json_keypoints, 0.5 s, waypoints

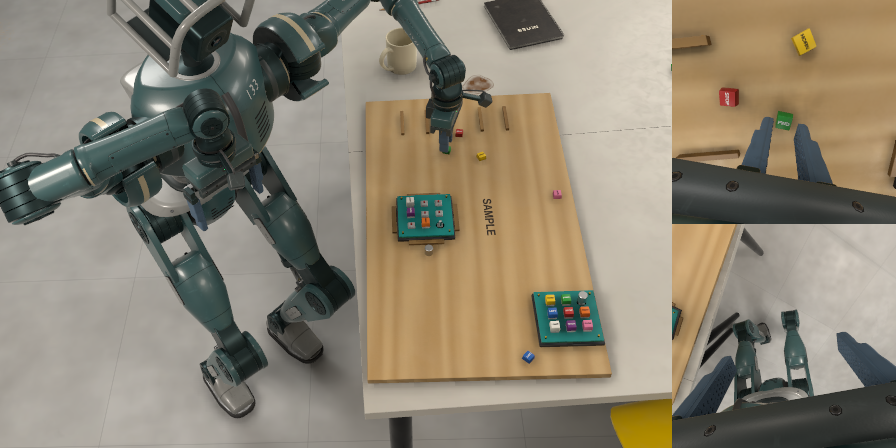R 322 -144 374, 0 0 -100, 0 -100 0, 110. L 251 470 46, 0 0 -100, 49 -87 0, 25. Base. Camera 1239 -591 1450, -53 38 -76, 66 75 -8
{"right": {"points": [321.6, -144.5, 493.6, 321.6, -79.2, 373.8, 321.5, -209.2, 373.5]}, "left": {"points": [251.4, 469.8, 165.8, 262.2, 450.1, 45.8, 240.6, 489.0, 45.7]}, "base": [0.0, 0.0, 0.000]}

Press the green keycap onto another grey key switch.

{"right": {"points": [321.7, -144.4, 493.5, 321.7, -79.1, 373.6, 321.7, -209.1, 373.3]}, "left": {"points": [251.6, 470.1, 148.7, 262.3, 450.5, 28.7, 240.6, 489.4, 28.7]}, "base": [0.0, -0.1, 0.000]}
